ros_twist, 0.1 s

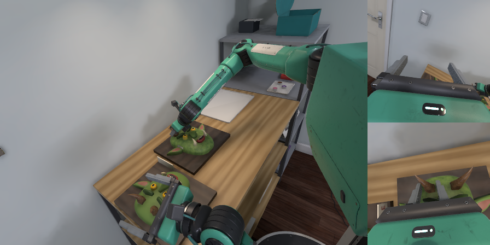R 622 -430 82, 53 -31 -79, -50 -87 1, 38. L 576 93 284, 95 -30 -7, -27 -93 23, 110. Base. Camera 374 339 688, 20 -80 -57, -98 -16 -13

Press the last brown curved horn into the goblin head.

right_twist: {linear: {x: 0.000, y: 0.000, z: 0.000}, angular: {x: 0.00, y: 0.00, z: 0.00}}
right_gripper: {position: 0.043}
left_twist: {linear: {x: -0.004, y: 0.003, z: 0.002}, angular: {x: 0.00, y: 0.00, z: 0.00}}
left_gripper: {position: 0.110}
cmd_vel: {linear: {x: 0.000, y: 0.000}, angular: {z: 0.00}}
